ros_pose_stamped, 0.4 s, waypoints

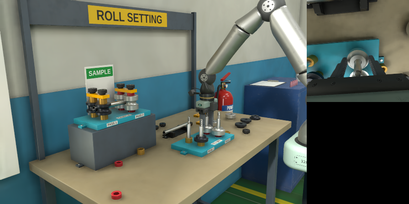R 97 -439 908, 0 0 -100, -100 0 0, 57. Base. Camera 1135 193 1272, -72 -66 -20, -67 74 -3
pose: {position: {x: 0.0966, y: -0.4390, z: 0.9083}, orientation: {x: -0.709, y: 0.706, z: 0.000, w: 0.000}}
gripper: {position: 0.0568}
base: {forward: 0.0000, left: 0.0000, turn_left: 0.000}

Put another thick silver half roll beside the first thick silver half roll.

pose: {position: {x: 0.0961, y: -0.4392, z: 0.9088}, orientation: {x: -0.706, y: 0.709, z: 0.000, w: 0.000}}
gripper: {position: 0.0718}
base: {forward: -0.0001, left: 0.0000, turn_left: 0.000}
